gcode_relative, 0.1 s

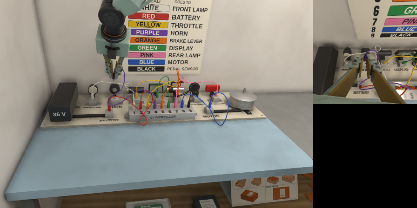R 846 788 1031, 53 3 -84, -11 -99 -10, 11. Base. Camera -120 771 1414, 86 -17 -49, -16 -99 6

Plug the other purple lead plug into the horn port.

G91 G1 X0.2 Y-1.2 Z-12.8 A-1.6 B-3.0 C1.1 S0.0
